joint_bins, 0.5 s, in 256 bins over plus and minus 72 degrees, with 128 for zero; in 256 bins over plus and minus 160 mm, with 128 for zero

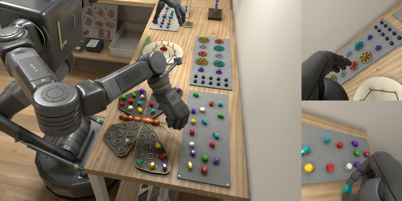R joints 100 44 -98 107 -128 89 -80, 555 -229 836, 0 0 -100, 82 -57 1, 5, tips 15 32 125, 16 59 126, 6 44 66, -10 41 59, -21 40 54. L joints 85 60 -53 130 66 -98 60, 449 231 961, 0 0 -100, -100 0 0, 96, tips 15 12 123, 21 -106 124, 4 -106 125, -13 -107 122, -28 -104 102. Torso joints 191. Base. Camera 583 -776 1467, -15 71 -69, 98 20 0

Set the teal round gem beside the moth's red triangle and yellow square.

123 164 130 148 122 113 108 0 128 128 128 128 128 128 128 128 128 128 128 128 128 128 128 128 128 128 128 128 128 128 255 128 128 128 128 128 128 128 128 128 128 128 128 128 128 128 129 128 128 128
